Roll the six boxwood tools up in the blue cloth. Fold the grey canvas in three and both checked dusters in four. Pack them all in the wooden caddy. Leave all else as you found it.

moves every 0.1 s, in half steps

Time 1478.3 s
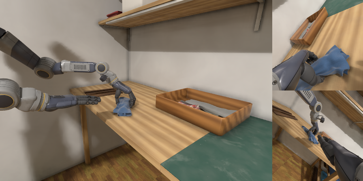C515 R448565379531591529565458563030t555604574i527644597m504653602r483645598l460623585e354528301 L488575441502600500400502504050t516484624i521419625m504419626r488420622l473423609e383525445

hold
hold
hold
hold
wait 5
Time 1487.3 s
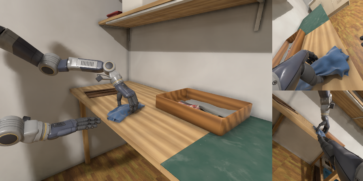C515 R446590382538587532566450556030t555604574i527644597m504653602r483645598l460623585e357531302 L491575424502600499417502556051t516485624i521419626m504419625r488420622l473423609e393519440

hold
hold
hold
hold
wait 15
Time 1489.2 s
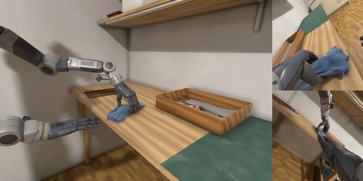C515 R446590382538587532566450556030t555604574i527644597m504653602r483645598l460623585e357531302 L491575424502600499417502556051t516485624i521419626m504419625r488420622l473423609e393519440

hold
hold
hold
hold
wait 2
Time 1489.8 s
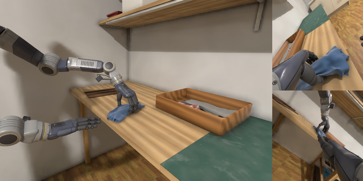C515 R446590382538587532566450556030t555604574i527644597m504653602r483645598l460623585e357531302 L491575424502600499417502556051t516485624i521419626m504419625r488420622l473423609e393519440

hold
hold
hold
hold
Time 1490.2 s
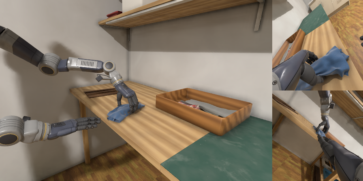C515 R446590382538587532566450556030t555604574i527644597m504653602r483645598l460623585e357531302 L491575424502600499417502556051t516485624i521419626m504419625r488420622l473423609e393519440

hold
hold
R501506503501500498500 L498500495500504500500
R503512504 L498500490500510500500
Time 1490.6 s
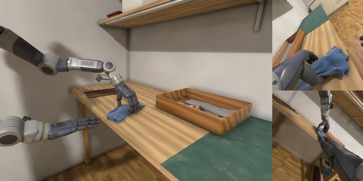C515 R446590382538587532566450556030t555604574i527644597m504653602r483645598l460623585e357531302 L491575424502600499417502556051t516485624i521419626m504419625r488420622l473423609e393519439

R502514505500502500500 L498500486500512500500
R502518505 L498500486500514500500
R504520506501502498500 L497500483500516500500
R505520509503502499500 L495500482500516500500
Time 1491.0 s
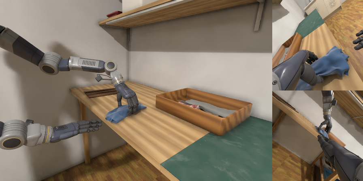C515 R447594384539587532567450555030t555604574i527644597m504653602r483645598l460623585e359533304 L490575421502600499423502564051t516485624i521420626m504419625r488420622l473423609e395518438

R503520508503502499500 L496500480500516500500
R503520508501502498500 L497500483500516500500
R504520506 L494500484500514500500
R504516506500502500500 L492500485501512503500
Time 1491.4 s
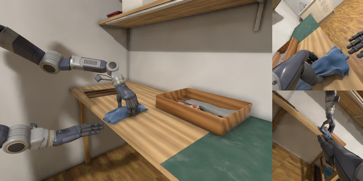C515 R448599386540586532567449554030t555604574i527644597m504653602r483645598l460623585e361535306 L490575417502600499432502574051t516485624i521420626m504419625r488420622l473423609e398516436

R502514505 L493500488502510501500
R502514505501502498500 L490500488500508500500
R502514505 L488500488500508500500e497498505
R502512505501502498500 L488500488500508500500
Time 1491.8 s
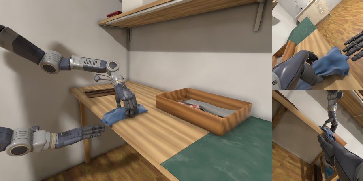C515 R449603387541585532567448552030t555604574i527644597m504653602r483645598l460623585e362537309 L488575414501600499438502578051t516485624i521420626m504419625r488420622l473423609e398516436

R503512504 L487500489500506500500
R501510503 L486500489500504500500
R501508503 L486500489500504500500
R501506503503502499500 L486500487
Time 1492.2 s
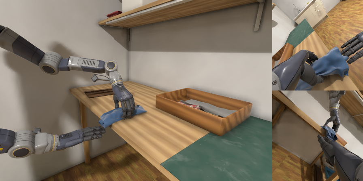C515 R450605388542585532567447552030t555604574i527644597m504653602r483645598l460623585e363538310 L486575412501600499441502580051t515485624i521420626m504419625r488420622l473423609e396518437

R501504503 L486500489
R502504501500500500500 L485500490
R502502501 L485500490
R500502500 L484500488
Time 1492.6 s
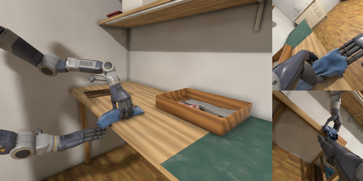C515 R450606388542585532568447551030t555604574i527644597m504653602r483645598l460623585e364538311 L483575410501600499441502581051t515485624i521420626m504419625r488420622l473423609e393520438

R500502500 L484500488
R502500501 L485500490
R502500501 L488500492
L492500494
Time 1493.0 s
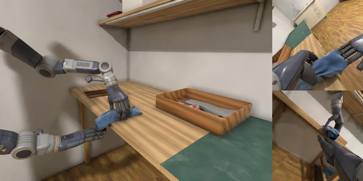C515 R451606389542585532568447551030t555604574i527644597m504653602r483645598l460623585e365539311 L480575408501600499441502581051t515485624i521420626m504419625r488420622l473423609e390523439

L495500497
L496500498
hold
hold
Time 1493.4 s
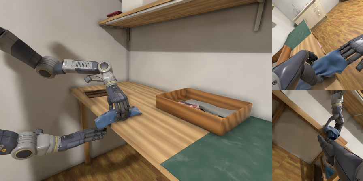C515 R451607389542585532568447551030t555604574i527644597m504653602r483645598l460623585e365539311 L480575408501600499441502581051t515485624i521419626m504419625r488420622l473423609e390523439

hold
hold
hold
hold
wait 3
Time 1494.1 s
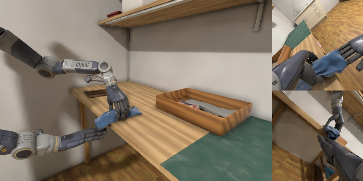C515 R451607389542585532568447551030t555604574i527644597m504653602r483645598l460623585e365539311 L480575408501600499441502581051t515485624i521419626m504419625r488420622l473423609e390523439

hold
hold
hold
hold
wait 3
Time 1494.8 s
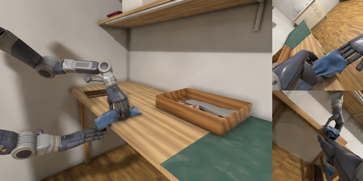C515 R451607389542585532568447551030t555604574i527644597m504653602r483645598l460623585e365539311 L480575408501600499441502581051t515485624i521419626m504419625r488420622l473423609e390523439

R500498500 L496500498
R502494501 L495500497
R504492502 L494500495
R502492501 L492500494
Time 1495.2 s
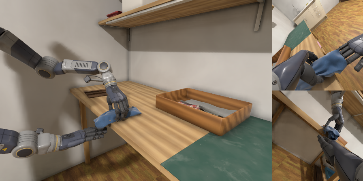C515 R452606389542585532568447551030t555604574i527644597m504653602r483645598l460623585e365539311 L479575407501600499441502581051t515485624i521419626m504419625r488420622l473423609e390523439

R503490499
R503490499 L495500497
hold
Re506504492
